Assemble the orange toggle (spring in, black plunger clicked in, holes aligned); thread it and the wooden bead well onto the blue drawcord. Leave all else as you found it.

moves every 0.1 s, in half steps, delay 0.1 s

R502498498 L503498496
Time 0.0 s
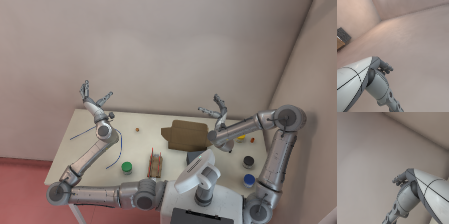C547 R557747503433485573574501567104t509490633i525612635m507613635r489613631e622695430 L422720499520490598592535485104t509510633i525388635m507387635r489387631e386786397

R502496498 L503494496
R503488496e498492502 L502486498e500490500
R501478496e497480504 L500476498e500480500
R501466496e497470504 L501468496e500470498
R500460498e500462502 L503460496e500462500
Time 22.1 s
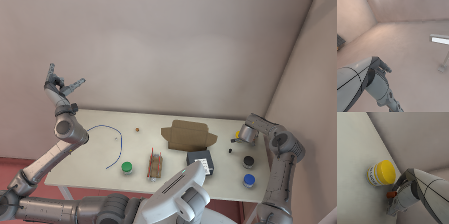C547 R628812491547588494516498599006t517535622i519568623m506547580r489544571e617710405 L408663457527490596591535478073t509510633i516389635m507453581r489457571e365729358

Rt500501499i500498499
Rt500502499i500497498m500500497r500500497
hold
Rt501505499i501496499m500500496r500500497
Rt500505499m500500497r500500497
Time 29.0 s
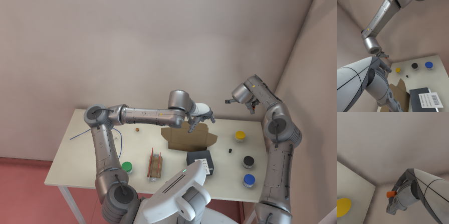C547 R619761504545588484537498593004t517537622i518566623m507548572r489545564e606689407 L543734453507600500412506453073t509510633i516389635m507453581r489457571e432712443

Rt498504499 L503500494t501496501i500502501
Rt499504499 L519508487502498502500t501493501i500505501
Rt498504499 L536520478504494503500t502490501i500509501
Rt498504499 L562538472508488503500t502490500i500510500
Rt498504499 L582554474511484506500t502491500i500510500
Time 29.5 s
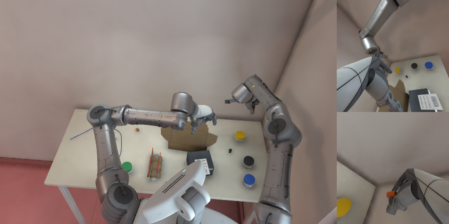C547 R619761504545588484537498593004t517537622i518566623m507548572r489545564e606689407 L546736451506600501413506451063t510503634i516395636m507453581r489457571e436713444

Rt498504499i501496499 L590566483515478509500t502491500i500509500
Rt498505498 L590572493518474511500t502490500i500510500
Rt499505498 L586574505520472514500t502490500i500510500
Rt499504498 L583574514520470516500t502491500i500510500
Rt498504499 L577574522519470518500t502491500i500510500
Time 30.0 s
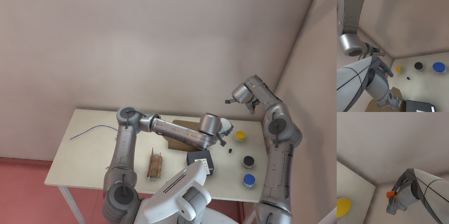C547 R619761504545588484537498593004t517537622i519566624m507548572r489545564e606689407 L568753449495599514424505436039t512487634i517412636m507453581r489457571e465721447

Rt498504499 L572572527519470518500t502492500i500510500
Rt498504499 L570572530519470518500t501493500
Rt498504499 L567574534517468519500t501492500i499507499e617516458
Rt498504499 L568574538515468519500t500497499i500508498m500500499
Rt498504499 L568576540515470519500t501481495i503524493m500500497r500499497
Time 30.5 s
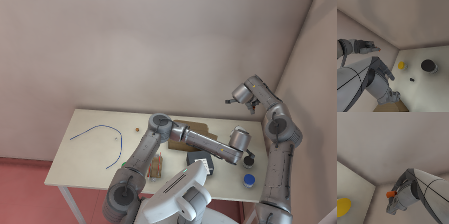C547 R619761504545588484537498593004t517537622i519566624m507548572r489545564e606689407 L586772457473593523443504418020t514475634i516425636m507453580r489457571e497726441

Rt498504499 L562578541513472519500t500500501i500500501m500500501r501500500e622528420
Rt498504499 L552574540510474514500t500498500i500499501m500500501r500500501e615514412
Rt498504499 L533556534507480507500t499507502i498488503e588504426
Rt498504499 L516532527504488499500e551502454
Rt498504499 L503514517e520504479
